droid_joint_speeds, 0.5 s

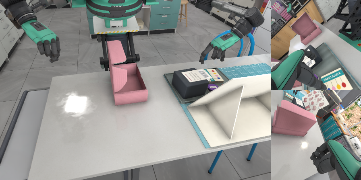R joints 47 62 -16 108 86 -81 -25, 516 -287 950, 7 -3 -100, 62 78 2, 0, tips 15 45 118, 24 48 124, 4 46 123, -10 43 56, -22 42 50. L joints 73 66 -56 70 115 -93 -87, 509 394 870, -1 -1 -100, 1 100 -1, 91, tips 15 6 125, 23 -100 125, 7 -100 125, -9 -40 66, -21 -39 59. Torso joints 189. Base. Camera 1125 -108 1284, -74 16 -65, 20 98 2

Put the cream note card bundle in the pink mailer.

[0.00, 0.00, 0.00, 0.00, 0.00, 0.00, 0.00, 1.00, 0.002, 0.008, -0.004, -0.002, -0.003, -0.003, 0.002, -0.006, -0.005, 0.000, -0.005, 0.008, 0.002, -0.004, 0.008, 0.01, -0.01, 0.01, -0.15, -0.03, -0.12, -0.22, 0.05, 0.000, 0.000, 0.000, 0.000, 0.000, 0.000, 0.000, 0.000, 0.000, 0.000, 0.000, 0.000, 0.000, 0.000, 0.000, 0.000, 0.000, 0.000, 0.000]
